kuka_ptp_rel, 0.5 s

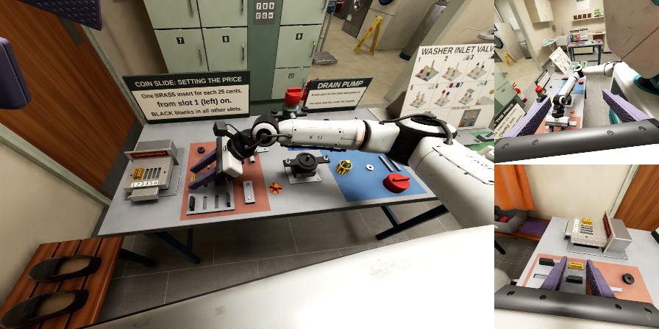R joints 70 34 -86 103 -89 38 -25, 451 77 38, 8 78 -62, 99 -11 0, 48. L joints 76 41 -13 123 -60 87 9, 295 73 426, 7 -89 -45, -100 -9 2, 128. Torso joints 369. Base. Head -13 52. Camera 144 -17 452, 61 -14 -78, -22 -98 0

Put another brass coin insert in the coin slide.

R: PTP_REL {A1 -0.09, A2 -0.04, A3 0.02, A4 -0.09, A5 0.07, A6 -0.05, A7 -0.14}
R: GRIP(0.0)
